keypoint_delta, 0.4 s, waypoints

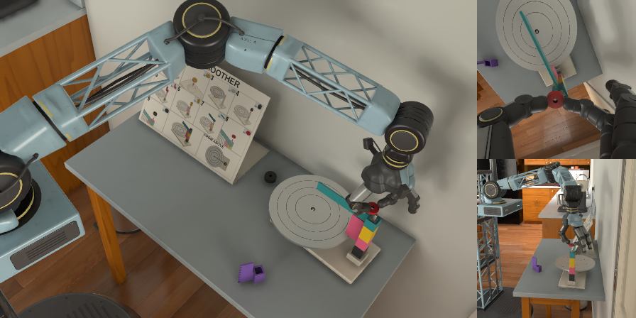R 383 977 708, 0 100 1, 94 0 33, 23, tips 0 -26 158, 30 95 176, 0 20 160, -30 95 176. Base. Camera 2026, 4 76 65, 100 -6 0

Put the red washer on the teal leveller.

R508510497517500505491499494t500508496i500500500m500486493r500501500 B500500500
